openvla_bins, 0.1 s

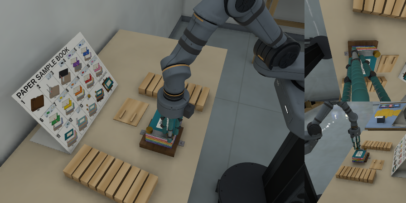R 65 116 917, 0 70 71, -92 28 -27, 34. Base. Camera 832, 0 -70 -72

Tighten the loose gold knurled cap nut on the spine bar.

128 128 128 128 99 99 67 128 128 128
